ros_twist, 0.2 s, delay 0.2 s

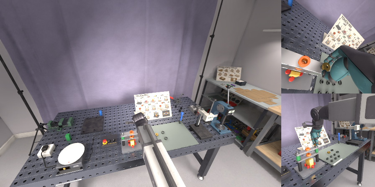R 728 85 1021, -3 -6 -100, 98 -20 -2, 22, tips 15 26 122, 25 63 123, 6 65 122, -8 28 66, -17 31 57. Base. Camera 44 161 1720, 88 -11 -47, -12 -99 0

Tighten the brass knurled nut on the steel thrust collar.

twist: {linear: {x: -0.002, y: -0.005, z: 0.000}, angular: {x: -0.03, y: -0.01, z: -2.08}}
gripper: {position: 0.008}
thumb: {thumb_x: 0.000, thumb_y: 0.000, thumb_z: 0.000}
index: {index_x: 0.000, index_y: 0.000, index_z: 0.000}
middle: {middle_x: 0.000, middle_y: 0.000, middle_z: 0.000}
ring: {ring_x: 0.000, ring_y: 0.002, ring_z: -0.005}
little: {little_x: 0.000, little_y: 0.000, little_z: 0.000}
cmd_vel: {linear: {x: 0.000, y: 0.000}, angular: {z: 0.00}}
